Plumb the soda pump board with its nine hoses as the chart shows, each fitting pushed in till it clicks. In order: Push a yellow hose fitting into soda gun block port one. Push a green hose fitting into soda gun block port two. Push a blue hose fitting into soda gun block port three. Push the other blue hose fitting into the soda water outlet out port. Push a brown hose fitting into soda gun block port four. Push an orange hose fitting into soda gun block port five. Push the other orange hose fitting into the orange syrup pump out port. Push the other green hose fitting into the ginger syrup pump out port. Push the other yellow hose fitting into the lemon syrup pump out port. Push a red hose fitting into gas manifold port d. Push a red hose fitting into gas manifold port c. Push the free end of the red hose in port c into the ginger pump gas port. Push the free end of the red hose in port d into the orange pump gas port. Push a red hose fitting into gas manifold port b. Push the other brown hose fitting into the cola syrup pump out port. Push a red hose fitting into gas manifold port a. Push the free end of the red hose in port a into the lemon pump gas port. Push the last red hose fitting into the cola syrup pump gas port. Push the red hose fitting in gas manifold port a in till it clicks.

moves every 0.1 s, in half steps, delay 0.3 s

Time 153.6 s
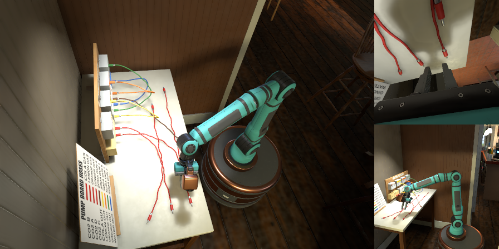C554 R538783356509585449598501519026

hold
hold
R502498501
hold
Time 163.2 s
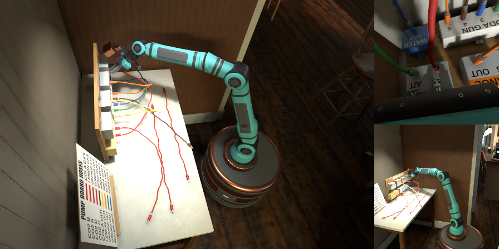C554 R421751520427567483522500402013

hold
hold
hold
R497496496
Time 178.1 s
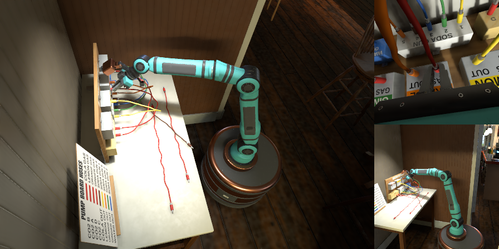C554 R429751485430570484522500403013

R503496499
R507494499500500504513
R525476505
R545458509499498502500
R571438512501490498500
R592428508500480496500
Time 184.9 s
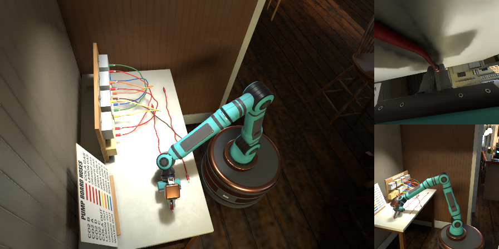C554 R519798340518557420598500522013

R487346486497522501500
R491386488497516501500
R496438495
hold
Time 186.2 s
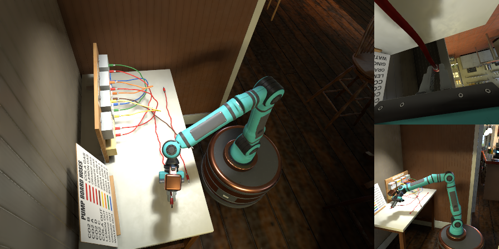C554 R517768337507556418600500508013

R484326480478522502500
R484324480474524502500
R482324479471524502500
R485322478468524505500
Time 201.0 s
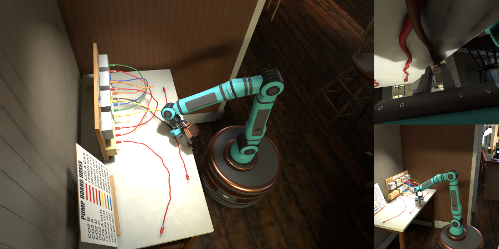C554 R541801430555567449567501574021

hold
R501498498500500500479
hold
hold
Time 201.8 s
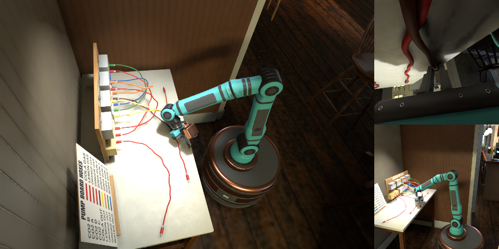C554 R541802430555567449567501574013

R492436498500520500500
R486430497500530500500
R488446498500528500500
hold
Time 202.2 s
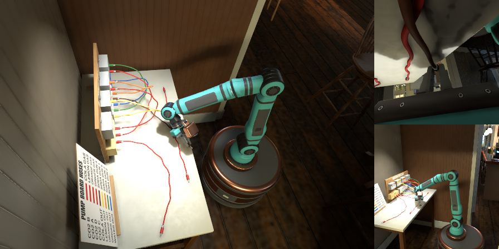C554 R541796430553567447570500571013

hold
R501498498
hold
hold
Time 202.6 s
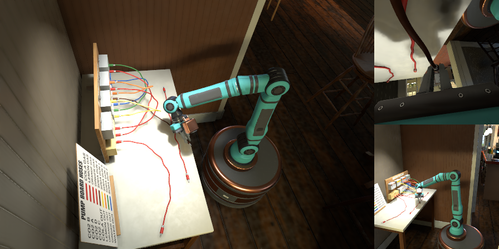C554 R539790430546567441578500562013

hold
R488474498500516500500
R474448497500532500500
R463428497500544500500
R458424497500548500500
R453426499499548502500
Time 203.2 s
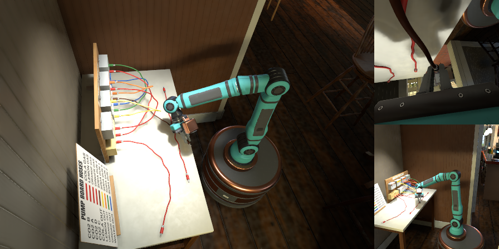C554 R538788430544567440581500558013

R451428498499548502500
R448428499499548502500
R448430499499550502500
R447430500499550502500
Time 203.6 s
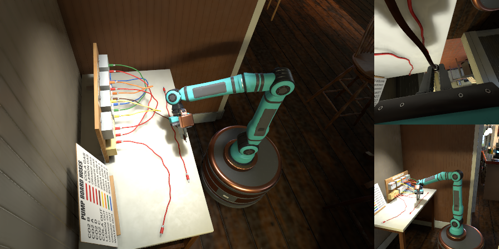C554 R530776429526567430594500534013

R447430500499550502500
R443432503500548500500
R439436503500548500500
R435440503501548503500
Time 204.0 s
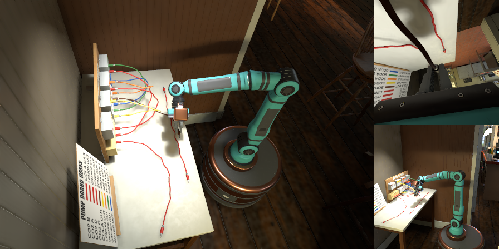C554 R521764429505567426600500506013

R430446502501550503500
R426454502501550503500
R420462504499550502500
R417470504499548502500
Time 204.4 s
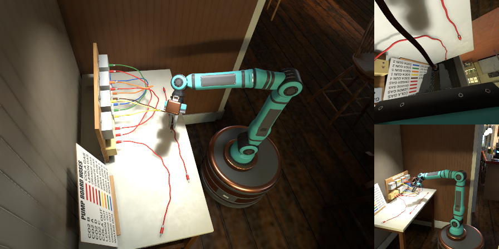C554 R510754430484567427598499478013

R415476505499548502500
R413484504502548501500
R413488504502550501500
R413494504501550503500
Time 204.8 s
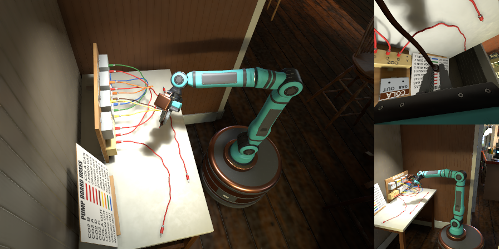C554 R497748431464567434587499452013

R414498503501550503500
R415502501501550503500
R414506498502548501500
R415508496501548503500
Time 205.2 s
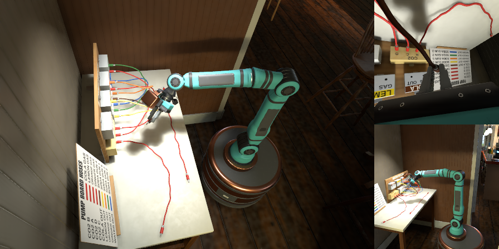C554 R481746432448567447570499429013

R415512496501548503500
R418514496501550503500
R422516496502546501500
R433516493502534501500
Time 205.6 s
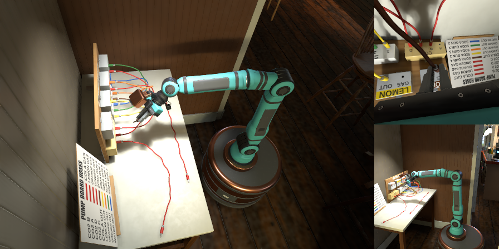C554 R467747432435567464547499412013

R447512493502520501500
R467508493
hold
hold
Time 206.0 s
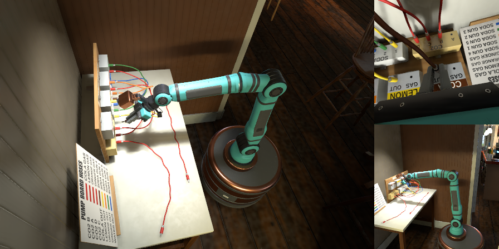C554 R454750431428567481525499403013

hold
R502498501
hold
hold
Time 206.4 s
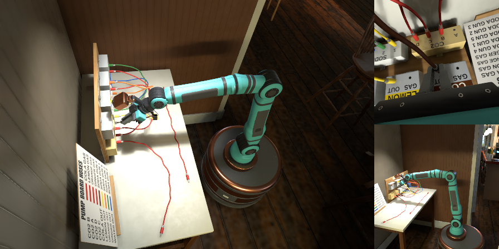C554 R451751430428567483523500403013

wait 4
R490498497499500506500
R478498495498500512500
R472498493
R472498493498500508500
R474496493
R476498494
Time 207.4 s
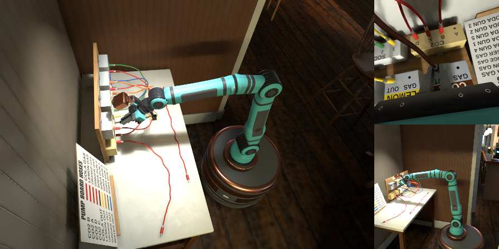C554 R448752430425564483523500403013

R476498494
R474498493
R479496493
R482496495500500500500
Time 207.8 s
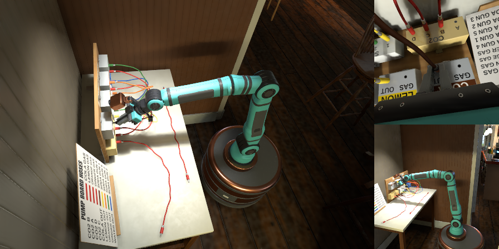C554 R444752429424563482523500403013

hold
hold
R492498498500500504500
hold
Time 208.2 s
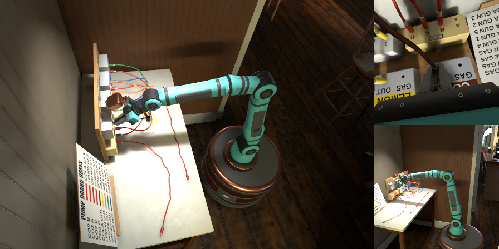C554 R442751428425564482523500403013

hold
hold
R497498498
R500498500498500503514
hold
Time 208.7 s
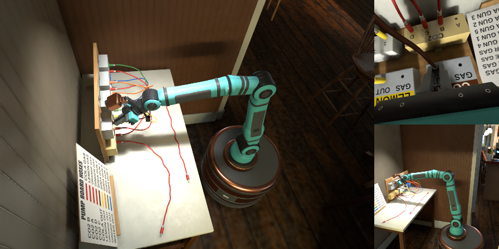C554 R442751428425564483522500403013

R503496499
hold
R509492500
R522482505
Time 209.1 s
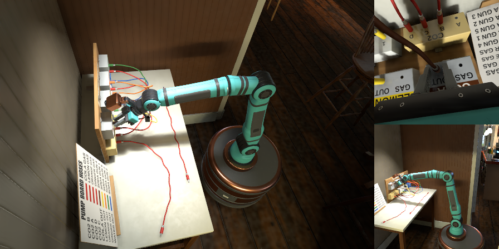C554 R441752428424563482522500403027

R543466510500498500500
R567444512501486498500
R585436511503472495500
R597448499505460491500
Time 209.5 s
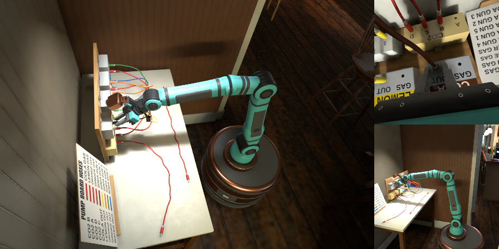C554 R444749429424563482523500403027

R605468483503454490500
R607498463504452489500
R607524452506452490500
R603542443506452490500
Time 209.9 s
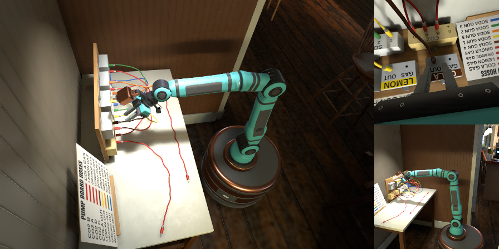C554 R461741428433566467544500410027

R598552438508452490500
R597556437508452490500
R597558437508452490500
R598556438508452490500
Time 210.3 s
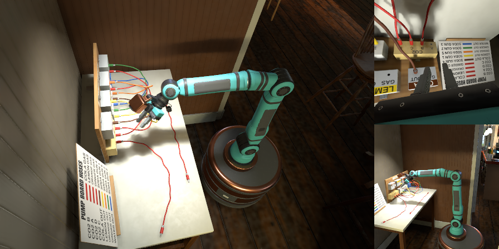C554 R476746420445571455564501423027

R597556440508452490500
R596558439508452493500
R595558441510450494500
R597556441510450494500
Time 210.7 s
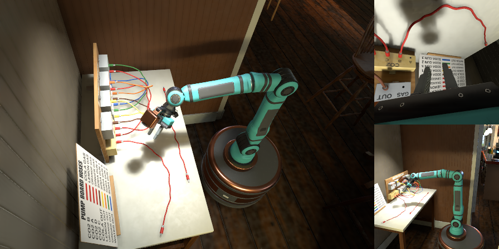C554 R494757409465576445585501447027

R597558441510452494500
R597558444510452494500
R597558444512452495500
R596558446511452497500
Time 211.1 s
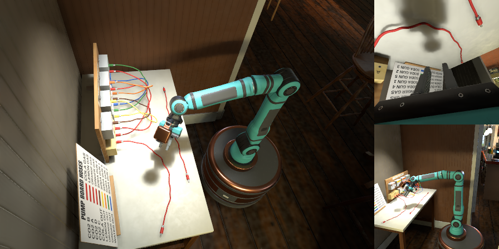C554 R510767398483580442596501472027

R595558445513452498500
R591562448512452500500
R584564451512454500500
R570562461508462498500
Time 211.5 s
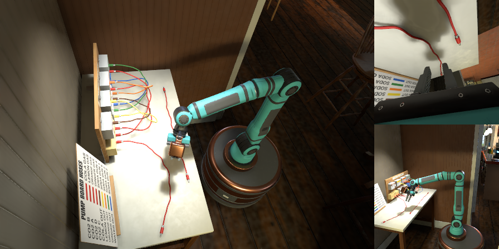C554 R524776390497583445600501497027

R552554472505472498500
R532536483
hold
hold
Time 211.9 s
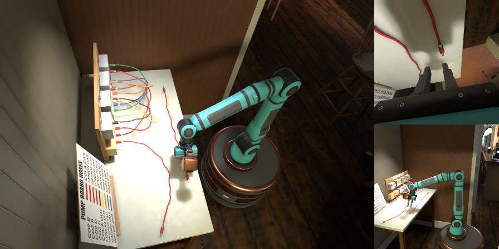C554 R537787382510586451598501521027

hold
hold
hold
R503508502489500499500
R506518501478500495500
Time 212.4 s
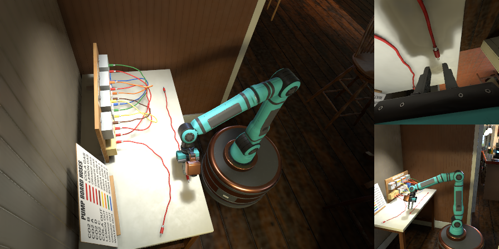C554 R538789382511586451597500523027

R508526502468500491500
R509528500464500491500
R507528499464500491500
R505528498464500491500
R504528497464500491500
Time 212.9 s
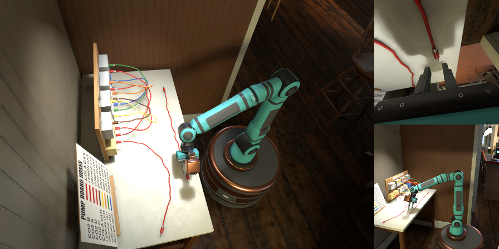C554 R539792382514579440597500523027

R502528497465500492500
R503526499
R503522499488500498500
R502514501
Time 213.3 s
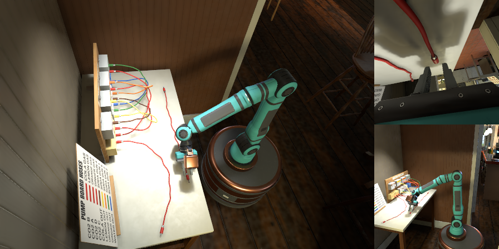C554 R540797381518564425597500523027

R502508501498500499473
R502504501
hold
hold
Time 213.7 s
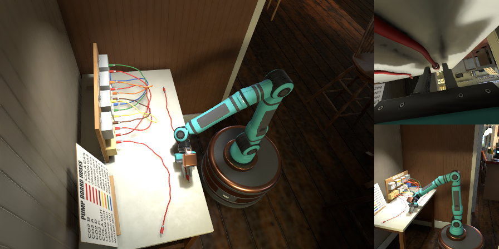C554 R540801381518557420597500523027

R503496499
R503478499
R502452497502502501500
R497412489500508500500
R493380480500514500500
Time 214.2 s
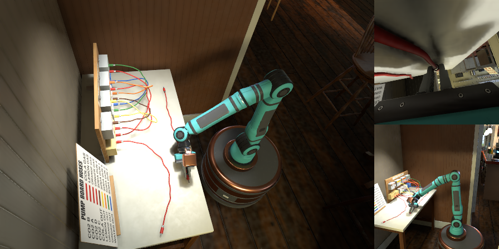C554 R540801381519557420597500523013

R489358466499518502500
R486346456497520501500
R485342448493522501500
R484350450491520500500
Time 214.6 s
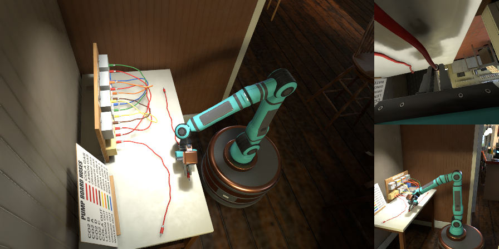C554 R539787379515558420598499518013

R490392465491514500500
R495440481495508502500
hold
hold
